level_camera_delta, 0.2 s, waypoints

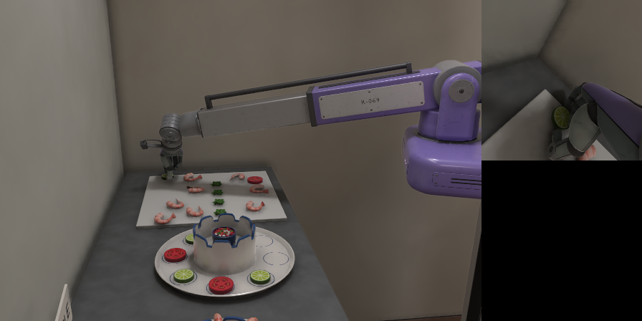R -250 522 1407, 0 100 0, -24 0 97, 28, tips 15 16 107, 16 81 108, 7 36 87, -8 31 78, -18 32 70. Base. Camera 532, 0 31 95, 100 1 0

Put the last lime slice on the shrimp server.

R500502501500500500494t502505498i501495497m499500500r500500500l500500500
